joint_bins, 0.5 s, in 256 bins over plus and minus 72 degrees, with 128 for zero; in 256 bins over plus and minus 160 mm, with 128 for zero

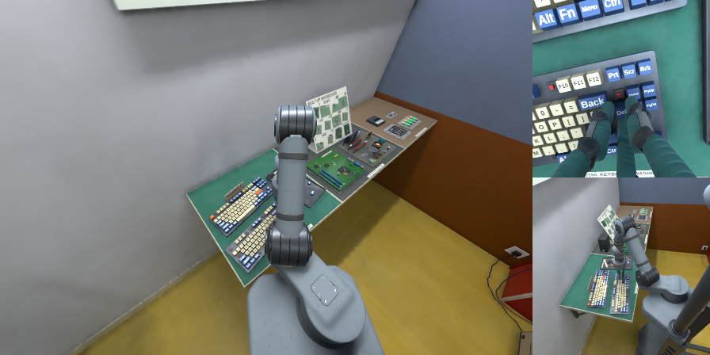R joints -31 42 34 130 -5 18 93, 479 25 43, 0 0 -100, 95 -32 0, 18. Torso joints 853. Base. Camera 18 158 790, 66 -9 -74, -13 -99 0

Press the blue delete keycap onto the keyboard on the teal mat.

128 128 128 128 128 128 128 66 128 128 128 128
